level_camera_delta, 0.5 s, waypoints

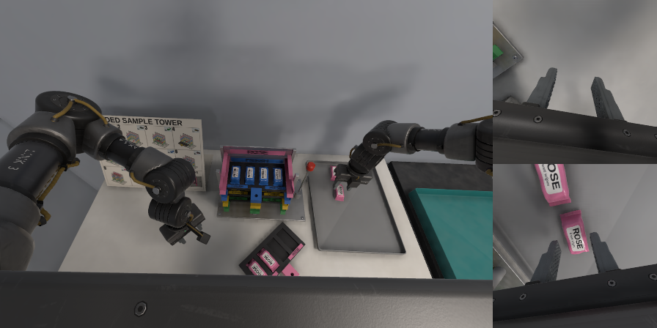R 378 719 378, 0 100 0, 99 0 -14, 43. L -176 659 180, 0 100 0, -74 0 -67, 51. Base. Head 1 56. Camera 772, 0 83 56, 100 0 0

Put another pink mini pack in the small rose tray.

R501525495500501500500 L500500500 B500500500
